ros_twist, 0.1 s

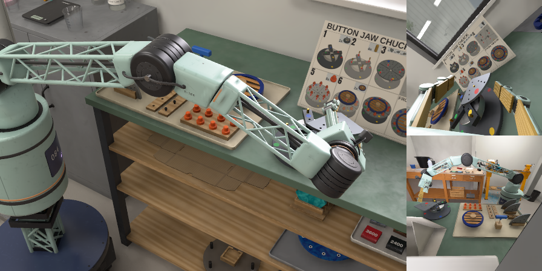R 1079 -155 146, 25 92 -31, 50 -39 -77, 124. Base. Camera 778 -1314 1025, -7 78 -62, 100 6 -4

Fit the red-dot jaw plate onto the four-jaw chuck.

twist: {linear: {x: -0.003, y: 0.019, z: 0.001}, angular: {x: -0.49, y: -0.48, z: 0.34}}
gripper: {position: 0.124}
cmd_vel: {linear: {x: 0.000, y: 0.000}, angular: {z: 0.00}}
